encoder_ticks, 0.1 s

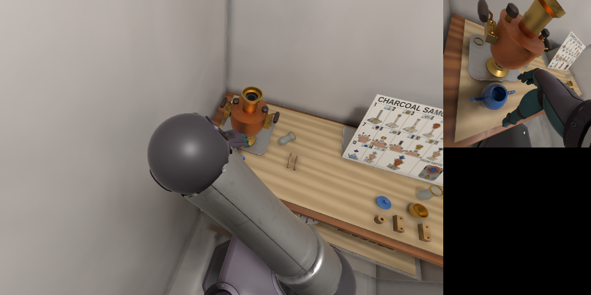R joints -80 48 -32 105 -25 35 113, 408 295 154, 0 -1 -100, 82 -57 1, 96, tips 15 -12 123, 21 106 124, 4 106 125, -13 107 122, -28 105 102. Torso joints 747. Base. Camera 5 181 857, 48 18 -86, 35 -94 0
1140,2598,1682,3243,1768,2449,3328,96,15,-12,123,21,106,124,4,106,125,-13,107,122,-28,105,102,747,0,0,2048

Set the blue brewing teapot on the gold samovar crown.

1181,2686,1705,3162,1789,2439,3330,96,15,-12,123,22,106,124,4,106,125,-12,106,121,-28,105,102,747,0,0,2048
